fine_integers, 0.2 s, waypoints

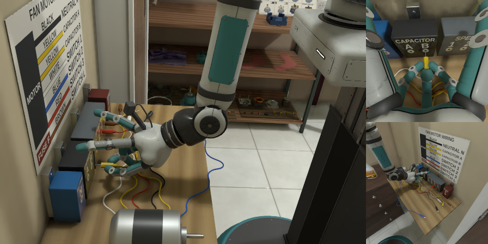R 615 235 52, 83 -4 -56, -48 -57 -67, 84, tips 0 -119 127, 112 -36 129, 7 8 144, 12 -17 93, -12 -6 147. Base. Camera 492 847 556, -4 -85 -53, -100 1 7
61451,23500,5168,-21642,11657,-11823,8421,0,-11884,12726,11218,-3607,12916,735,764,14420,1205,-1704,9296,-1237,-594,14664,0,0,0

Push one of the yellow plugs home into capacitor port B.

61988,23524,4950,-21639,11660,-11823,6973,0,-11894,12715,11216,-3601,12922,267,348,14102,1199,-1694,9297,-625,-191,14309,9,5,1
